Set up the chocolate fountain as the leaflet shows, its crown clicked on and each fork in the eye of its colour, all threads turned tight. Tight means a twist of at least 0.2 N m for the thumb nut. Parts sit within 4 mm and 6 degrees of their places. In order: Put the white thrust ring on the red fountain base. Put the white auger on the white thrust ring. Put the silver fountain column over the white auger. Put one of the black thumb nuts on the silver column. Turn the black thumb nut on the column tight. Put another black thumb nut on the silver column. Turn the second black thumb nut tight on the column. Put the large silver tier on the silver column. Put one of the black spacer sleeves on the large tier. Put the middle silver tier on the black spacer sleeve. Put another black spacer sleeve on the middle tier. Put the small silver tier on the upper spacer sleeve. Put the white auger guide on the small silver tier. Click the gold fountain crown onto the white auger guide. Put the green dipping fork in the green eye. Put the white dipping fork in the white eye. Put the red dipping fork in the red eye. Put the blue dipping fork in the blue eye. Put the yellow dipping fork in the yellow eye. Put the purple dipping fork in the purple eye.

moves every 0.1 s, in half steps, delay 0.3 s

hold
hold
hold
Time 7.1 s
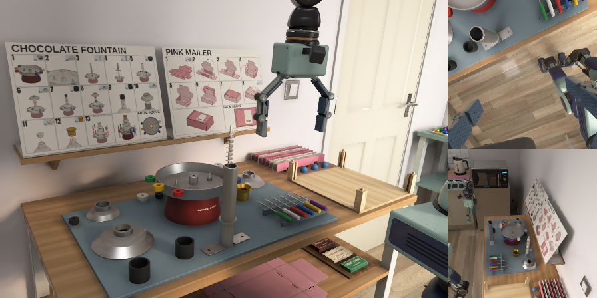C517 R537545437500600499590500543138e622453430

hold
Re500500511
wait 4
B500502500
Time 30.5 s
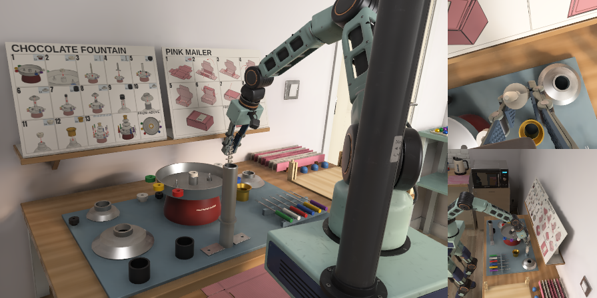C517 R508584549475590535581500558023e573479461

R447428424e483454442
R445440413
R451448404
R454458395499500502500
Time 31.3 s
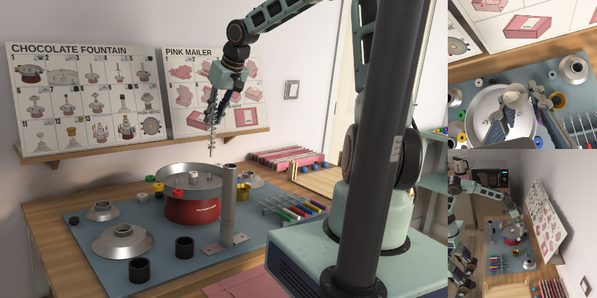C517 R492557522474590536581500558023e567462438

R473524451496500499500
R487534478
R497528492
R501516498
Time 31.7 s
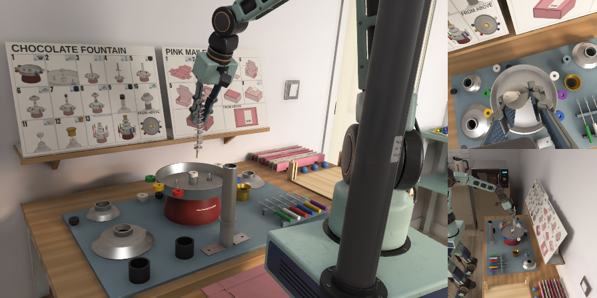C517 R484553502475590536582500558023e562456423

R500510500
hold
R499502502
R500500500
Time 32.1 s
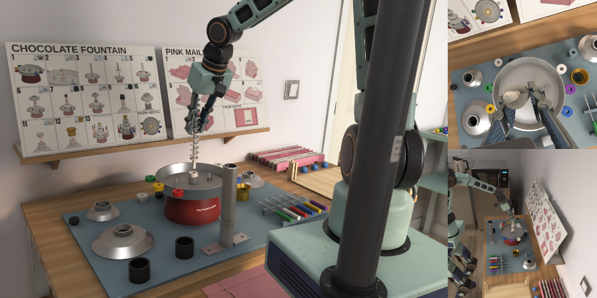C517 R482558499475591534581500558023e561457425

hold
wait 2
R499508502
R497514501502500501500
R497516501
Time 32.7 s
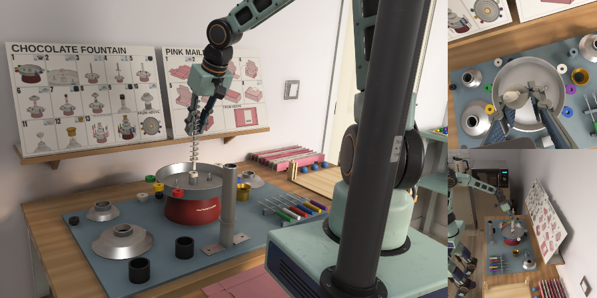C517 R482559499475591534581500558023e561457425

R500510500
R503510499
R503510499
R501510498
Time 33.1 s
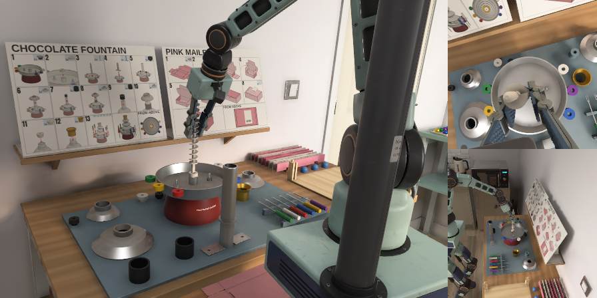C517 R482562499475590535582500558023e560457426

R501510498
R500512500
R500514500
R500516500
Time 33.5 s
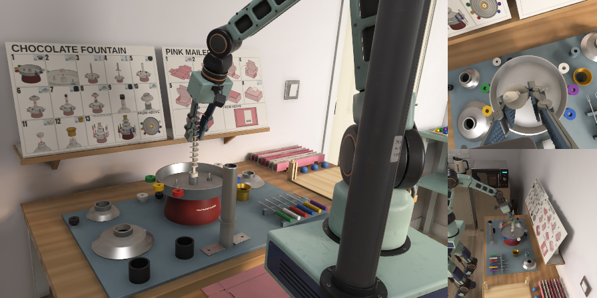C517 R482564499475590535581500558023e560458427

R500516500
R500514500
R500510500
hold
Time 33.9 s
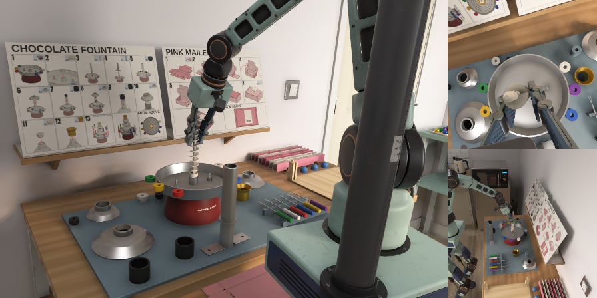C517 R482568498475590535582500558023e559458429

R500502500
hold
hold
R500500500500500500522
hold
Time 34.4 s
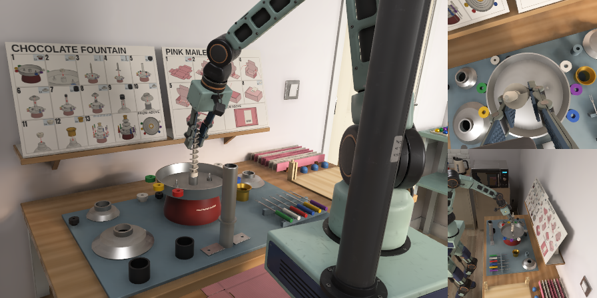C517 R482569499475590535581500558023e559459429

hold
hold
hold
hold
hold
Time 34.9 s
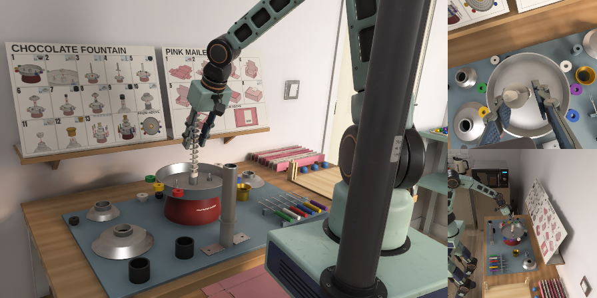C517 R482569498475590535581500558043e559459429

hold
R509496488
R518490475
R525484462
R526484454500502500512
R520488448501508498500
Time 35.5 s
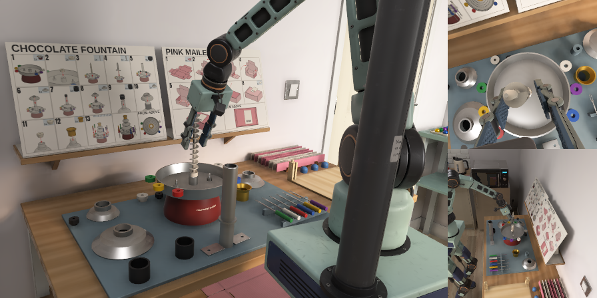C517 R482569498475590535581500558045e559458428

R507496443499514497500
R481512442498524499500
R462528443498532499500
R451536438498540499500
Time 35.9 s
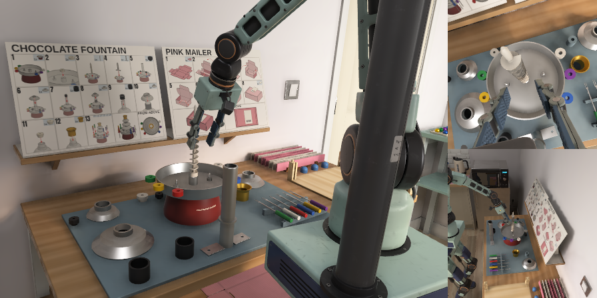C517 R488565487477590537584499555057e560454413

R453540433500550500500e450518554
R470540422499554502500
R504534410499556502500
R541530404499558502500
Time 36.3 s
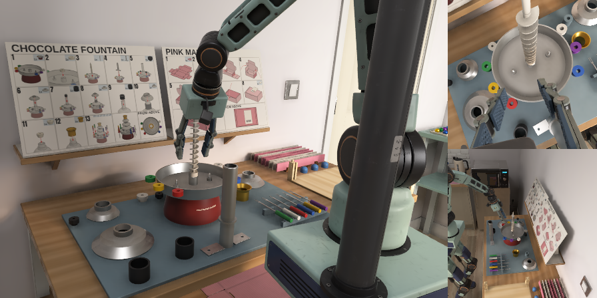C517 R480571473488591540595499532057e552456420

R568536410499560502500
R578544429500556500500
R574544451498546499500
R563536468498534499500
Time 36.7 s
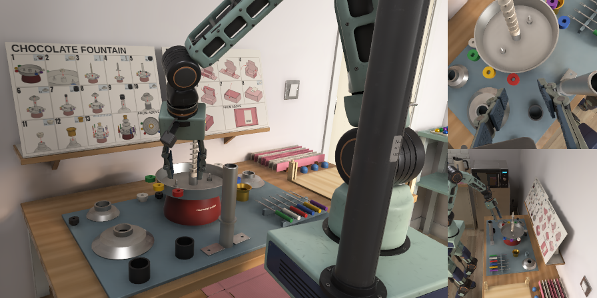C517 R481578456503590543600499496057e546458420

R545520487500520500500
R529506498
R515498501498502499500
R508498501
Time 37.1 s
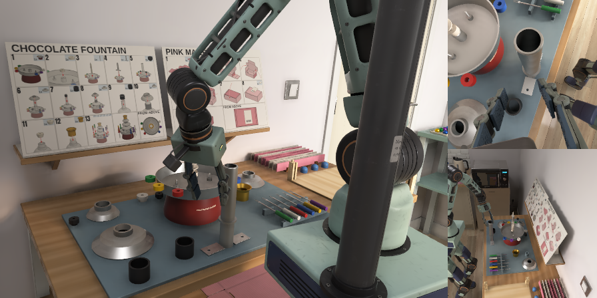C517 R498587444518590540592499461057e544458417

R504500501
hold
hold
R508504514
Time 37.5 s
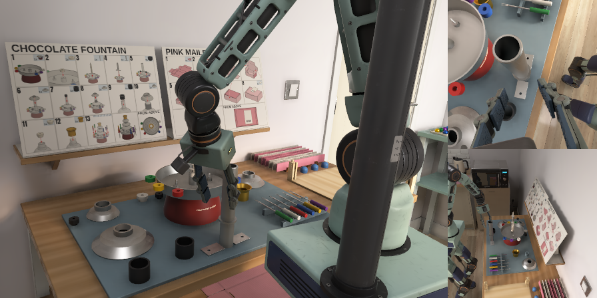C517 R501587445519590539591499459057e545457416

R513510527
R518514537
R519514539
R517512534
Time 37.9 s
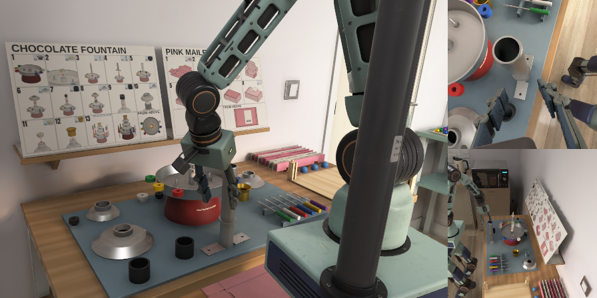C517 R502588447519590539591499459057e546457417

R513510528
R508506518
R505504510
R502502505
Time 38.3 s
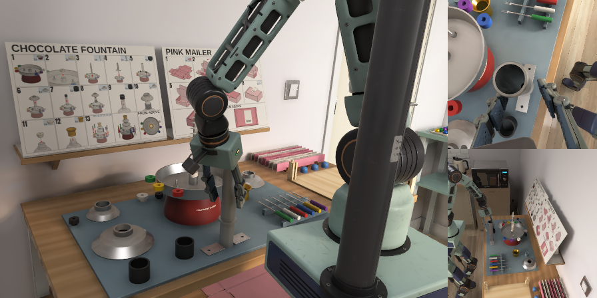C517 R506591454519590538591499459057e546458420

hold
hold
R500500500500500500460
R500500500500500500460
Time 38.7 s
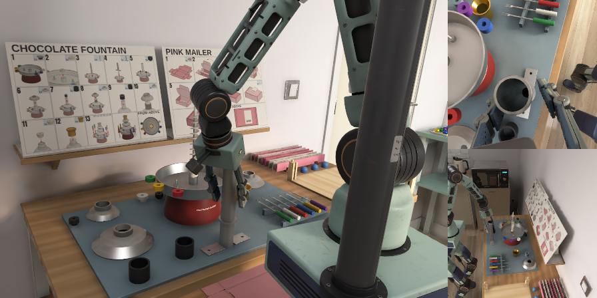C517 R507591456519590539591499459057e546458420

R500500500500500500460
R500500500500500500460
R500500500500500500462
hold
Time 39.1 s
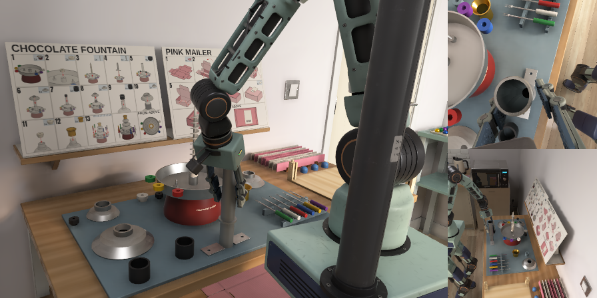C517 R507591456519590539591499459044e546458420

hold
hold
R500482500
R498462499
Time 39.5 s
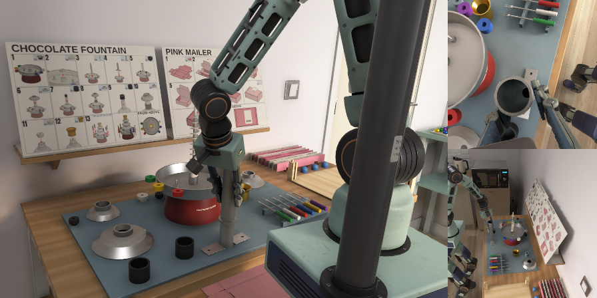C517 R507591456519590539591499459035e546458420

R483436500
R463418501500502500500
R442406506501504498500
R427400511503504499500
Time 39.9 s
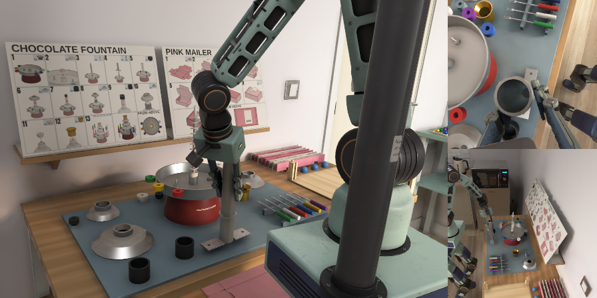C517 R506586456519590538591499459035e549456417

R434396522502504501500
R450390537500504500500
R473386550
R491388558499502502500
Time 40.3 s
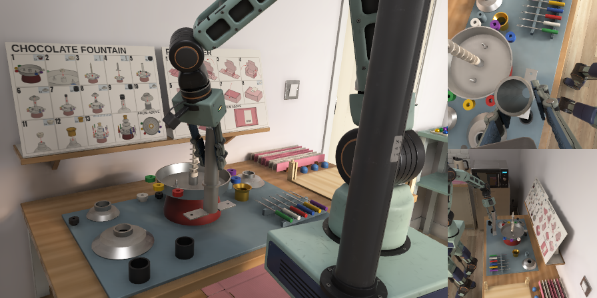C517 R493566458520590538590498457035e551455412

R503388565
R510394570
R507394571502502501500e502502524
R498394572
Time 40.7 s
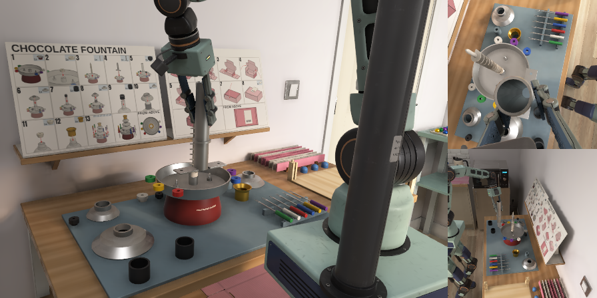C517 R488541469520591536589498455035e553455412

R488398572
R476404570503502499500
R467422564
R464452555504504500500
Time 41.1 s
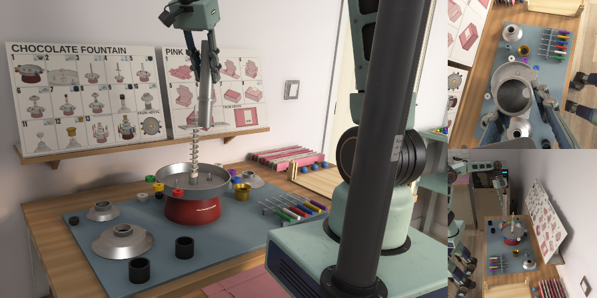C517 R489518485520591536589499454035e553455416

R474498535
R483536517
R493542506503500499500
R497534501
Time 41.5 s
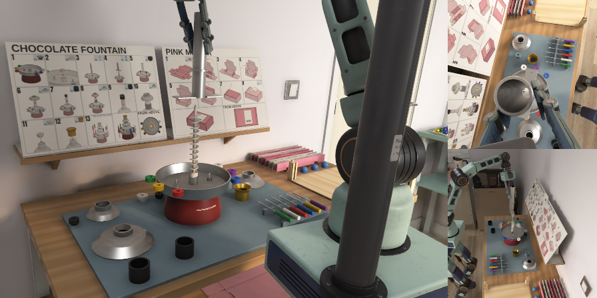C517 R482505498521591537588499452035e542462431

R500522500
R501510498
R501504498
hold
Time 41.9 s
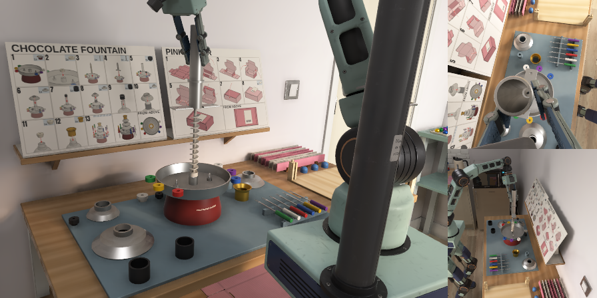C517 R481513499522590538588499452035e543462431

R500500500
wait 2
R500508500
R500516500
R500518500
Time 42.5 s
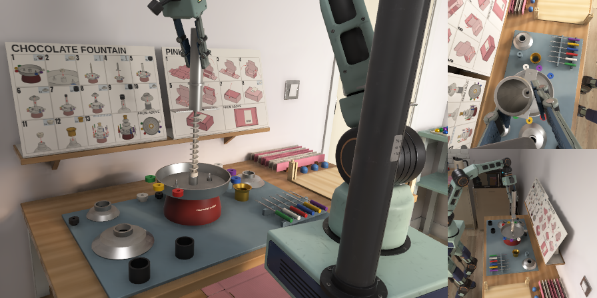C517 R481514499521590537588499452035e543462431

R500518500
R501530498
R501544498
R500564500
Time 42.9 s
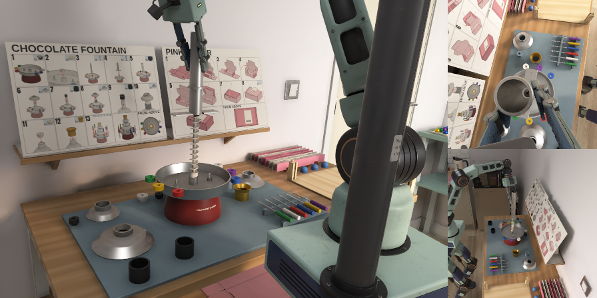C517 R481517499522590537588499452035e543462431

R500582500
R500590500e501508515
R500590500e499510521
R501588498
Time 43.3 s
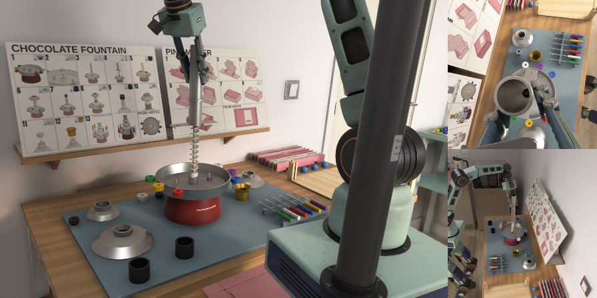C517 R481526499521590538588499452035e544462431

R501582498
R499564497
R498544499
R500522500
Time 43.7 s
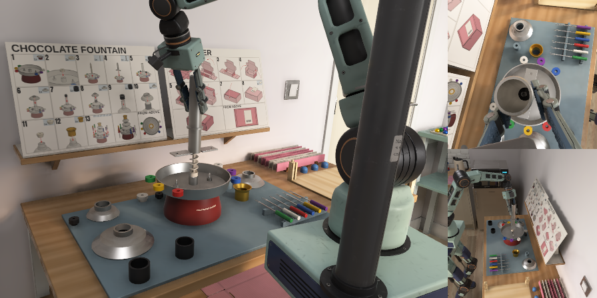C517 R481549499522590538588499452035e543464435

R503510499
R500504500
hold
hold
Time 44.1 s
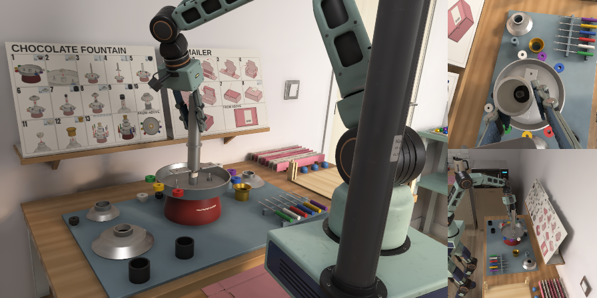C517 R481557499522590537588499452035e541465437

hold
R501502498
R500508500
R500510500
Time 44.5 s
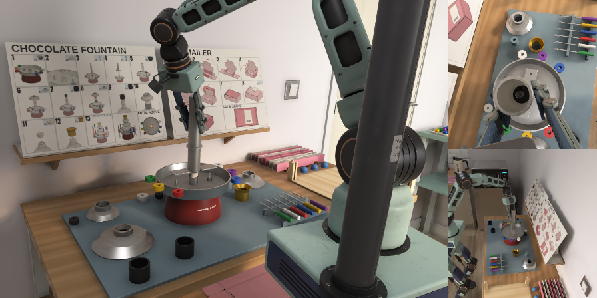C517 R481558499521590537588499452035e541465437

R500510500
R501510498
R501512498
R500510500
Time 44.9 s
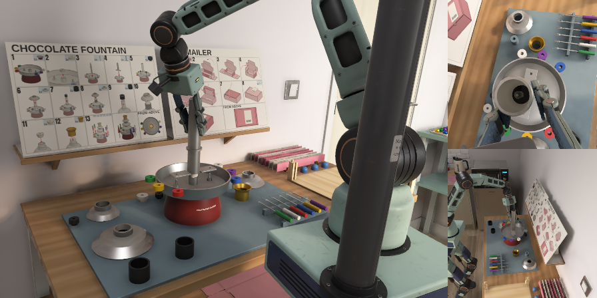C517 R481560499521590537588499452035e541466437

R500508500
R500508500
R500508500
R500510500
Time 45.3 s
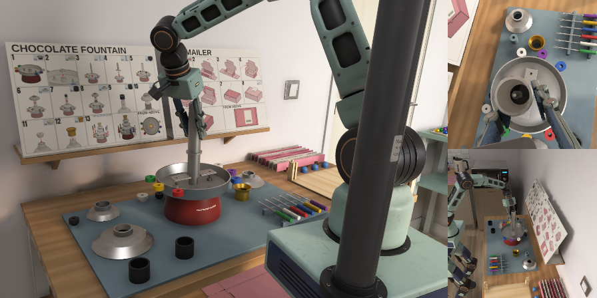C517 R481563499521590537588499452035e540466438

R500512500
R501510498
R501508498
R500504500
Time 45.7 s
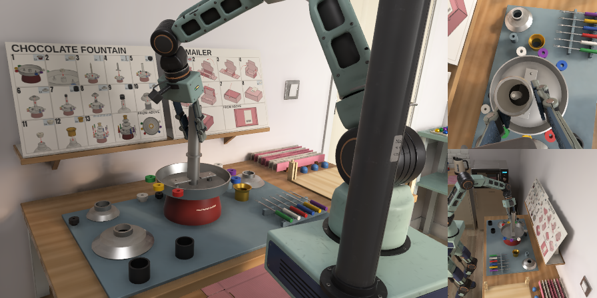C517 R481565499521590537588499452035e540466438

R500502500
hold
hold
R500500500500500500523
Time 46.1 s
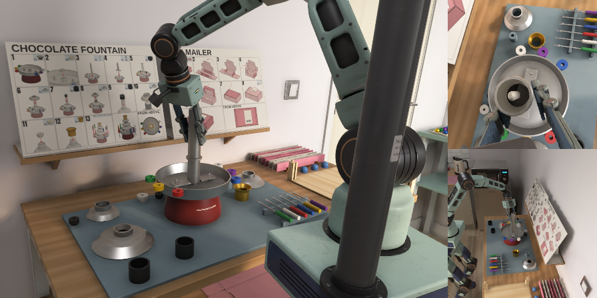C517 R481566499521590537588499452035e539467439

hold
hold
hold
hold
hold
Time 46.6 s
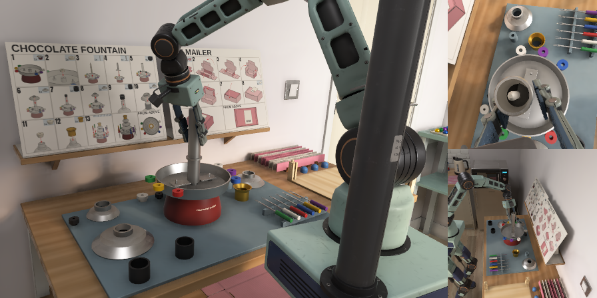C517 R481566499521590537588499452052e539467439

hold
hold
hold
hold
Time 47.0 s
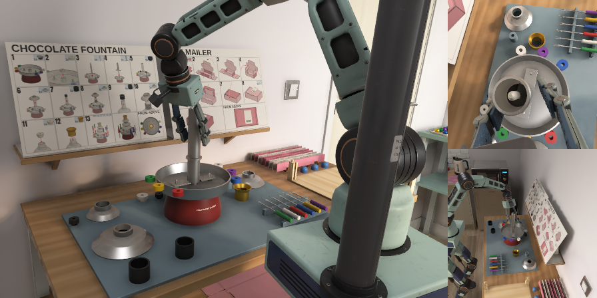C517 R481566499521590537588499452058e539467439

hold
hold
hold
hold
